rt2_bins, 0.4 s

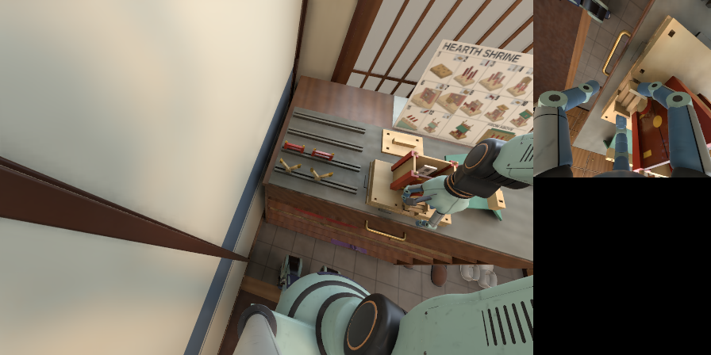R 310 -154 94, 0 -14 -99, 100 -1 0, 61, tips 0 -45 147, 31 16 148, -32 16 148. Base. Camera 30 228 641, 40 12 -91, 30 -95 0

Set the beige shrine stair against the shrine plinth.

0 128 128 126 128 128 128 173 128 128 128 128 128 128 128 128 128 128 128 128
